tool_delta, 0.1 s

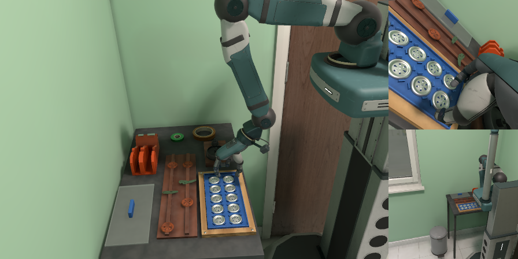R 74 690 852, -2 100 0, -100 -2 -1, 32, tips 15 13 124, 15 78 126, 7 43 69. Base. Camera 1550, -3 51 86, 100 6 0

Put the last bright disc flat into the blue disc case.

R501503479500500499501t500502500i500501500m500500505 B500500500
